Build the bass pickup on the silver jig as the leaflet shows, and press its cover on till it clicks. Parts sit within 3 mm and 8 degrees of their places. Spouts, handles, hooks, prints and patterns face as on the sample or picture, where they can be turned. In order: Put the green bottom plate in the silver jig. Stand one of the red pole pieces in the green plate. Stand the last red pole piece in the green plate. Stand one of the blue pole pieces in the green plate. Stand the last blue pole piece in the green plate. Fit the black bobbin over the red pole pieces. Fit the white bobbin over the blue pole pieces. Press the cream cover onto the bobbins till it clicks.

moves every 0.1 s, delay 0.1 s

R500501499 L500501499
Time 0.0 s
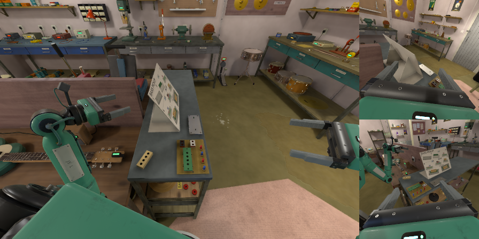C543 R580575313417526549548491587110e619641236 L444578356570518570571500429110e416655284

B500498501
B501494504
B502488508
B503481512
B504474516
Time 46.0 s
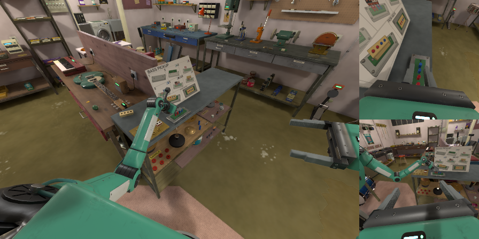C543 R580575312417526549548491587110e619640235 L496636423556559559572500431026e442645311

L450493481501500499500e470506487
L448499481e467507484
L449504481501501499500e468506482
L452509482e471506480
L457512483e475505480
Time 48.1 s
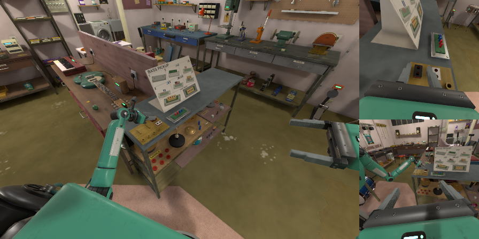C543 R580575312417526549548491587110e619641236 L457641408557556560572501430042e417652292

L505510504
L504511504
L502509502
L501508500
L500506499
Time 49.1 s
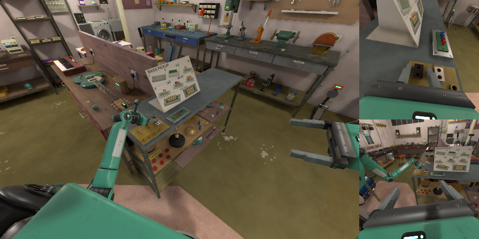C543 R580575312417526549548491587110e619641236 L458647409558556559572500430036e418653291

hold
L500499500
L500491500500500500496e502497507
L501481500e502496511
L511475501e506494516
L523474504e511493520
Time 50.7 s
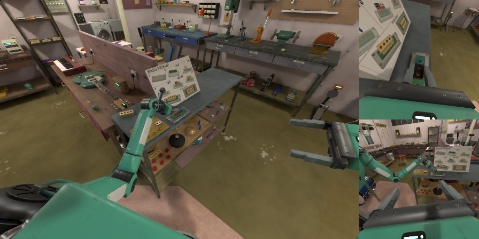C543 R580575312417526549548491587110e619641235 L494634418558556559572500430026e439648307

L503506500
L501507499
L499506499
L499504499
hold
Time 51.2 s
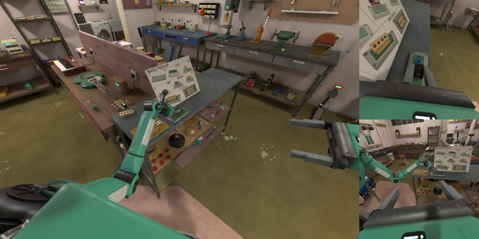C543 R580575312417526549548491587110e619641235 L496637419558556559572500430026e441648306

hold
hold
L499501500
L499503500
L498505500
L499506499
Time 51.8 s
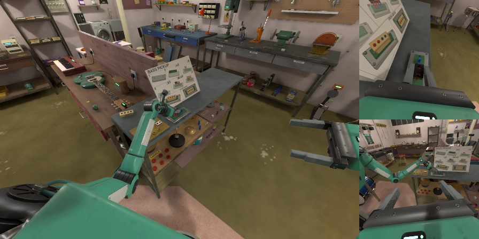C543 R580575312417526549548491587110e619641235 L496638419558556559572500430026e441648306

L499506499
L499506499
L499506500
L500505499
L499505499
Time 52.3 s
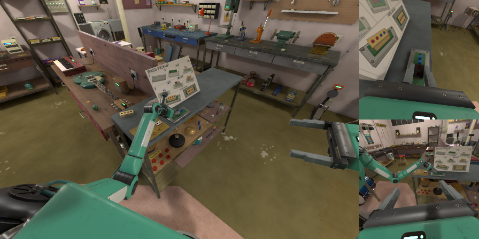C543 R580575312417526549548491587110e619641235 L496641419558556559572500430026e440649305

L499506499
L499506500
L500506500
L499505499
L499503499
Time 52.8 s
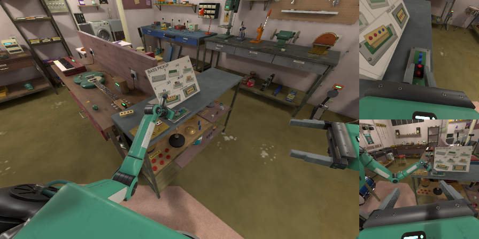C543 R580575312417526549548491587110e619641236 L496644419558556559572500430026e440649304

hold
hold
L499502499500500500516
hold
hold
hold
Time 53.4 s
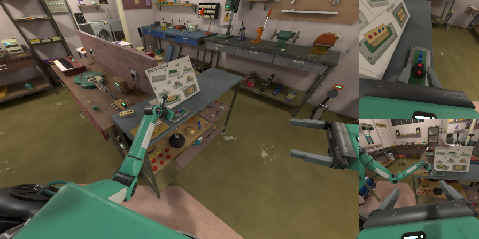C543 R580575312417526549548491587110e619641235 L496644419558556559572500430042e440649304

L500495499
L500486499
L492483494e498497505
L477487484e488503494
L464495474499500500500e477507484
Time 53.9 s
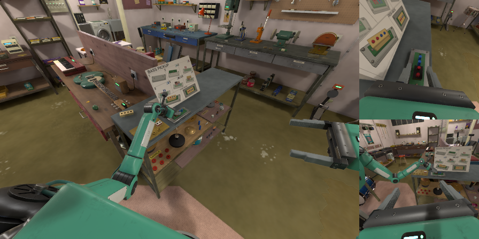C543 R580575312417526549548491587110e619641235 L495640418558556559572500430042e439649305

L458499469e471509479
L458502469e471508477
L461505472e473507476
L468506477500501501500e478504480
L477507483
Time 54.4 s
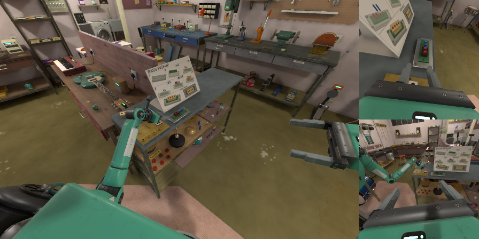C543 R580575312417526549548491587110e619641236 L475639404558556559572499431042e426654292

L484506489500500500500
L490505492
L494503495
L497503497
L498502498
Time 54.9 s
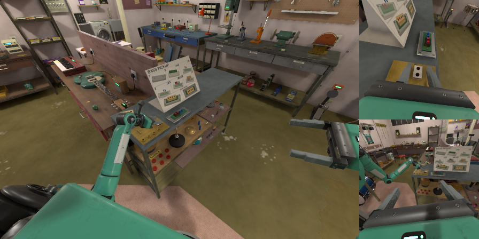C543 R580575312417526549548491587110e619641236 L467641398558557559572500430042e420655286

hold
hold
hold
L502505501
L504509503
L504511503
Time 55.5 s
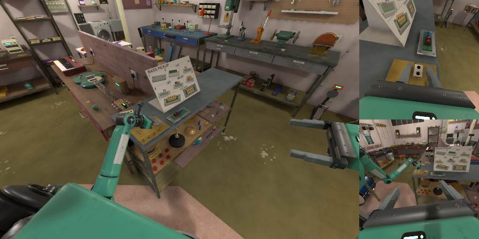C543 R580575312417526549548491587110e619641236 L467642398558557559572500430042e420655285

L502509501501500500500
L500507500
L500505499
hold
L500502500
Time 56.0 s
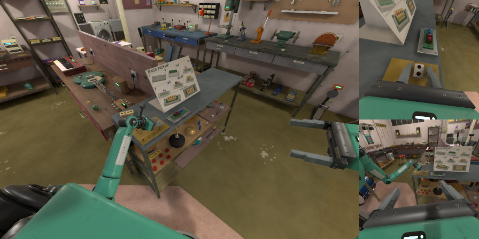C543 R580575312417526549548491587110e619641236 L468646399558556559571500430042e421656284

L500501500500500500481
hold
hold
L499500499
L499499499
L499491499500500500496
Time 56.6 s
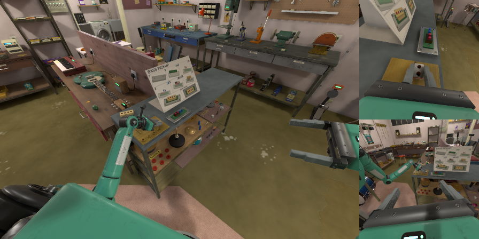C543 R580575312417526549548491587110e619641236 L468647399558557559571500430026e421656284

L502481500e503496513
L511475507e510494523
L522474516
L531477524
L536482528
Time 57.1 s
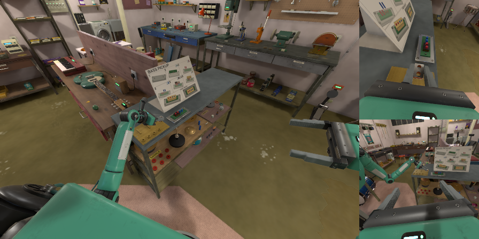C543 R580575312417526549548491587110e619641236 L473637403558557559571500430026e424654292

L540489529e531486534
L541494529e533486531
L539500529e531486527
L536504527e527486523
L528508521e522489516
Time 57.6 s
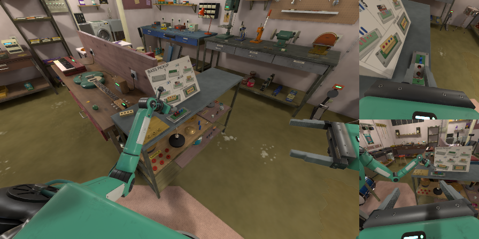C543 R580575312417526549548491587110e619640236 L493632418558557559571500430026e438647308

L519508514
L511507508
L507506505
L503507502
L500507500
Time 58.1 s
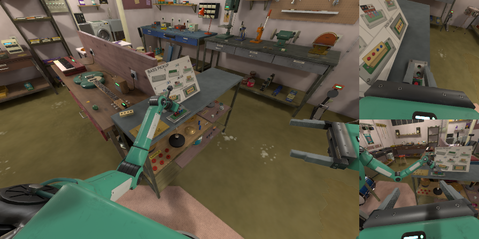C543 R580575312417526549548491587110e619640235 L503635426557557559571500430026e445643313

L499506499
hold
hold
hold
L499502499
L498504499
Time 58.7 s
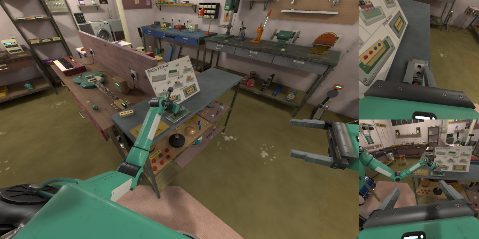C543 R580575312417526549548491587110e619641235 L504637426558557559571500430026e445644313

L498505499
L498506499
L499506499
L500506499
L500506499
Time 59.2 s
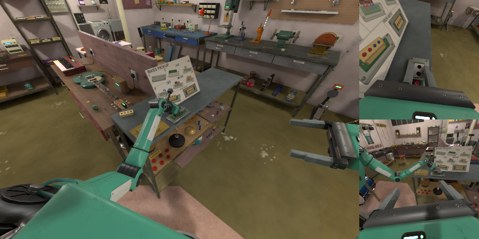C543 R580575312417526549548491587110e619641235 L503640426558557559572500430026e445644312

L499506499
L499506500
L499506500
L499506499
L499506499
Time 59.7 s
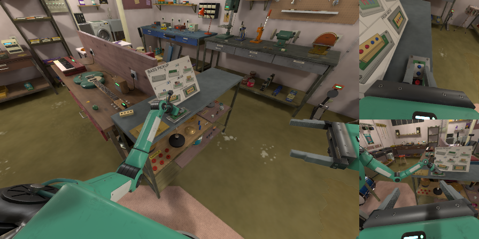C543 R580575312417526549548491587110e619640235 L503643426558557559571500430026e444645311

L500504499
L500503499
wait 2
L500502499
L500501499499500500516
hold
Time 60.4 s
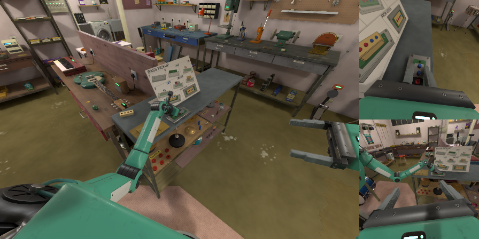C543 R580575312417526549548491587110e619641236 L503644426558556559572500430026e444645311

L499501499500500500500
hold
L499498499
L500490500
L498482498e503495507
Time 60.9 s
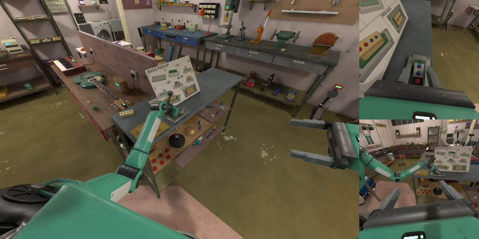C543 R580575312417526549548491587110e619640235 L503643426558557559572500430042e444645311

L486477490500502500500e494498503
L473477482500504500512e482501498
L460480480500505500500
L454484482500506499500
L450487486500506499500
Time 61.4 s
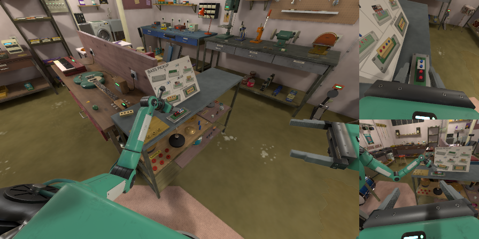C543 R580575312417526549548491587110e619641235 L491632420561557556568500426054e438645310

L448490489500506500500e466495499
L447494491500507500500e468494500
L447496493500507500500e469492500
L446498496500507500500e469490501
L446500497500506500500e470488502
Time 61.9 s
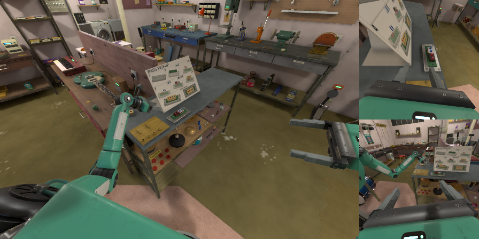C543 R580575312417526549548491587110e619641235 L464628415567556548559500419054e419644308

L446502499500506500500e472487503
L447504501500507500500e474485505
L447506503500507500500e476484507
L448509504500506500500e478482508
L449512507500506500500e480480511
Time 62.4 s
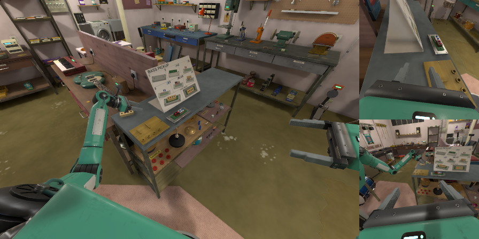C543 R580575312417526549548491587110e619640235 L436630416573556540548500412054e405637308

L451514509500506500500e482477514
L456518512500505500500e486476517
L463519513500505500500e490475519
L474518512e495479518
L483514509500502501500
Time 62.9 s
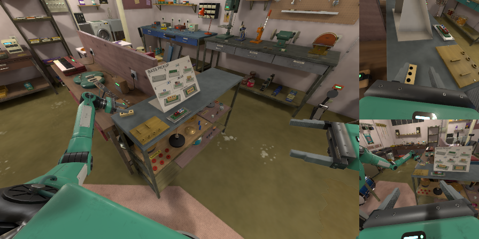C543 R580575312417526549548491587110e619640235 L413638421577555532539499408054e397626315

L491510506
L495506504
L497504502
L498503501
hold
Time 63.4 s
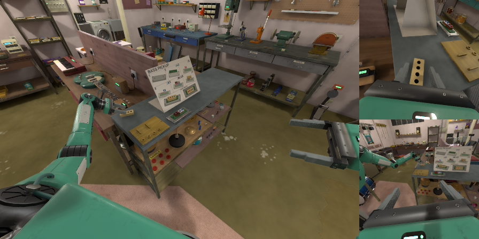C543 R580575312417526549548491587110e619640235 L408642425577556531538499407054e396621320

hold
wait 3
L501499498
hold
hold
L501500499
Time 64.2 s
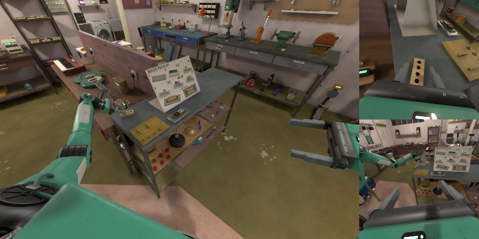C543 R580575312417526549548491587110e619640235 L408642425577556531538499407054e396621320

hold
L501501499
L504505500501501500500
L507509501
L506511501
L504510500
L502507499
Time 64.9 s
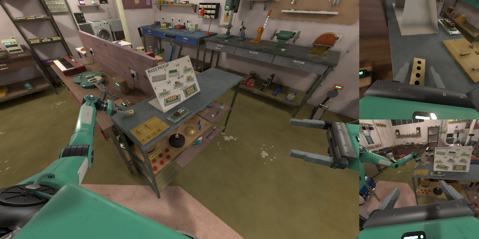C543 R580575312417526549548491587110e619640235 L410646425577556531537500407054e397622320

L501505499
L500503499
hold
hold
L501500499501500500473
hold
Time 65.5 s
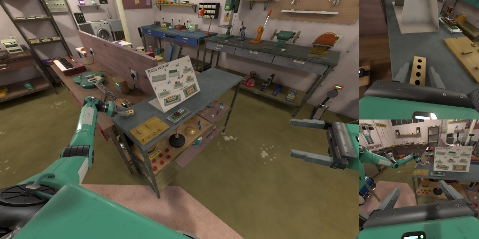C543 R580575312417526549548491587110e619640235 L411648425577556531537500407054e398622320

hold
L500500499
L500499499
L500490499
L503481497
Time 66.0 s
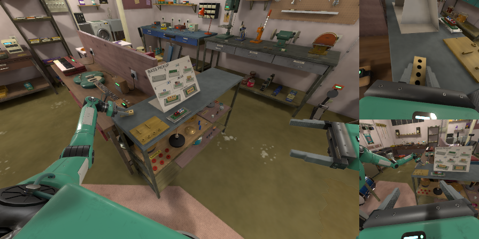C543 R580575312417526549548491587110e619640235 L411648425577555531537501407035e398622320

L513475489500499500500e501510491
L526475480500497500500e504523481
L538477477500495499500e508528478
L545480479500494499500e512526480
L550484484500494499500e517522485
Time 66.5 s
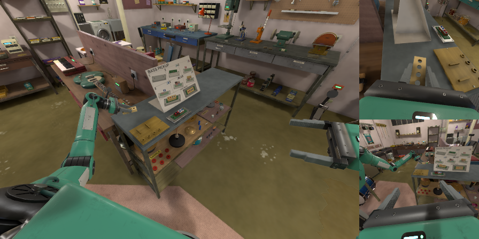C543 R580575312417526549548491587110e619641236 L422636418575555535542501409035e398630313

L553487487500494499500e520519490
L554490490500493500500e522517493
L554493492500493500500e524515495
L554494494500493499500e527512498
L554497496500493499500e529511500
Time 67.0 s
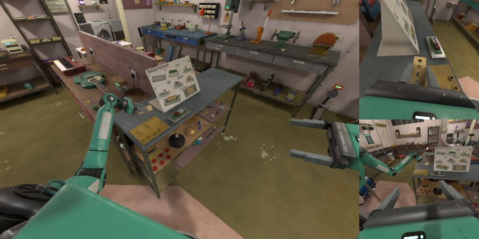C543 R580575312417526549548491587110e619641236 L450630413570556545553500415035e409641306

L554499499500493500500e531509502
L555501502500493500500e533507504
L554503504500493500500e535505506
L553506506500493500500e536504506
L551508510501493500500e537501507
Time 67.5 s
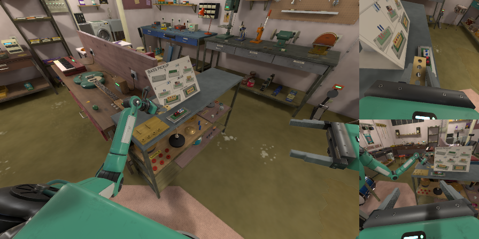C543 R580575312417526549548491587110e619641235 L479630414564556553564500423035e425646306

L547510513501494500500e535499508
L536511513500495500500
L524509512500496500500
L514507509
L508505506
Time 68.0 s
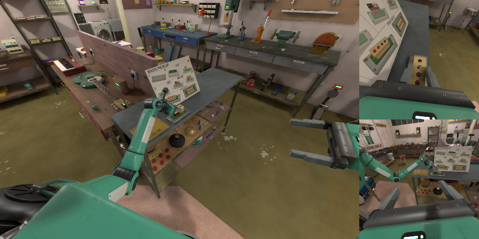C543 R580575312417526549548491587110e619640235 L498635421559556559571500429035e440646309

L504506502
L501507500
L499506499
hold
L499502499
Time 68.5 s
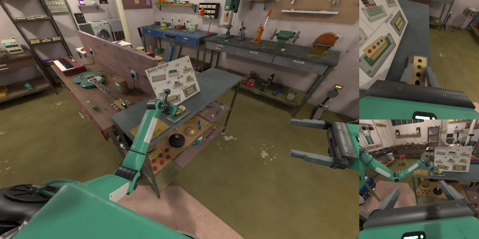C543 R580575312417526549548491587110e619640235 L500638422559555559571500429035e442646309

hold
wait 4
L498500500
hold
hold
L499501499
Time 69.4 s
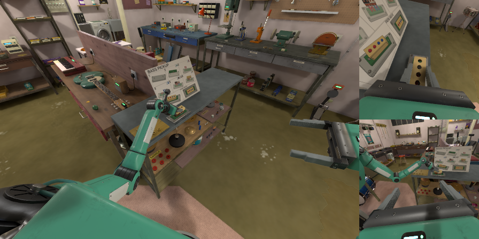C543 R580575312417526549548491587110e619640235 L500638422559555559571500429035e442646309

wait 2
L500502500500499500500
L501504502
L501505502500499499500
L500505501
L499506500
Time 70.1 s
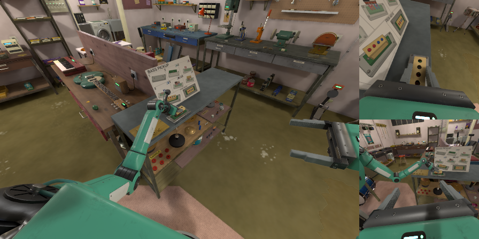C543 R580575312417526549548491587110e619640235 L500639423558555560572500430035e442646309

L499506499
L500506499
L500506499
L500506499
L499506499e504500500
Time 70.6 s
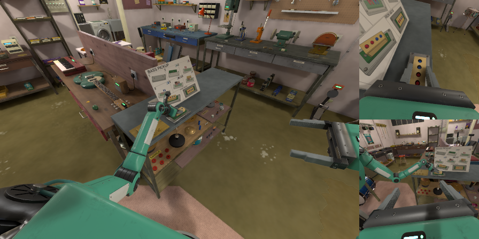C543 R580575312417526549548491587110e619640235 L500642423558555560572500430035e442647308

L499506500
L499507500
hold
L499507500
hold
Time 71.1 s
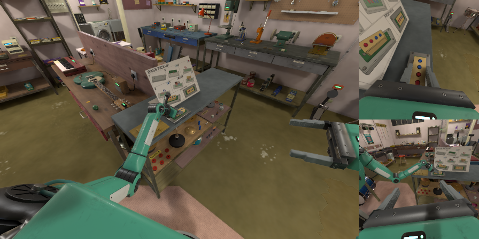C543 R580575313417526549548491587110e619641236 L500643424558554560572500430035e443647308

hold
L499510500
L499513499
L499516499
L499518500
hold
L499516500
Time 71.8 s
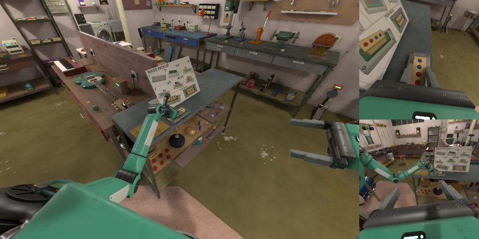C543 R580575313417526549548491587110e619641237 L500644424559553561572500430035e443648308

hold
hold
L499509500
L499504500498500502516
L499503500
L499502500
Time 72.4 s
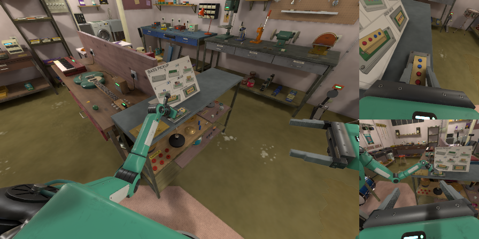C543 R580575313417526549548491587110e619640236 L500645424558555560572500430048e443648307

hold
L499496498
L499488498
L497476497
L489466489e497496506
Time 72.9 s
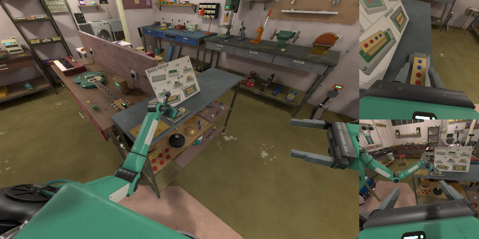C543 R580575312417526549548491587110e619640236 L500641423558555560572500430051e442647308

L480462480e491499501
L476466475e487500499
L477472477
L483481482
L489489488
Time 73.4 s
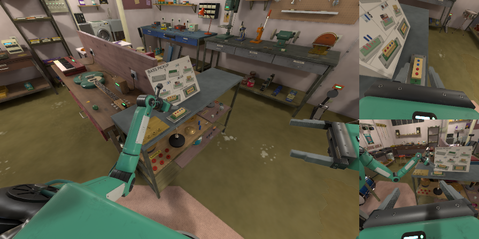C543 R580575312417526549548491587110e619640236 L490624413558555560572500431051e437647307

L495495494
hold
hold
hold
hold
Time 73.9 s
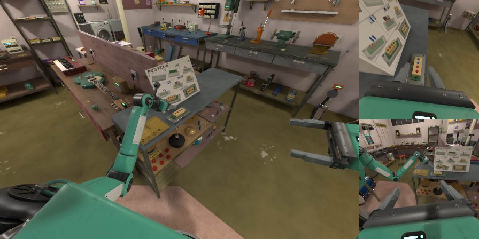C543 R580575312417526549548491587110e619641236 L489622411558555560572500431051e435647307

L499500499
hold
hold
hold
hold
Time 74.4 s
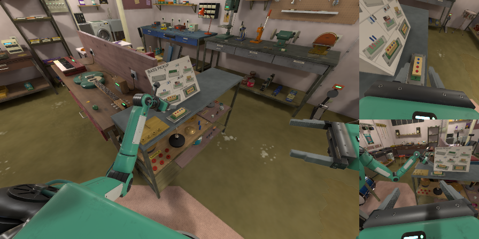C543 R580575312417526549548491587110e619641236 L488621411558555560572500430051e435647307

done
